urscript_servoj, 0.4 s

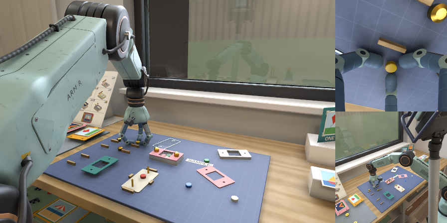R joints -40 47 61 -8 63 -55, 477 409 7, 0 0 -100, -14 99 0, 25, tips 0 -21 132, 18 10 132, -18 10 132. Torso joints 152. Base. Camera 6 -218 338, 69 68 -26, 70 -71 0
servoj([-0.6923, 0.8159, 1.0659, -0.1410, 1.1068, -0.9677])
rq_move(209)
set_thumb([0.000, -0.021, 0.132])
set_index([0.018, 0.010, 0.132])
set_middle([-0.018, 0.010, 0.132])
set_torso([0.152])
set_base([0.000, 0.000, 0.0000])

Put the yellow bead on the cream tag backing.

servoj([-0.6921, 0.8179, 1.0649, -0.1415, 1.1061, -0.9678])
rq_move(235)
set_thumb([0.000, -0.013, 0.133])
set_index([0.011, 0.006, 0.133])
set_middle([-0.011, 0.006, 0.133])
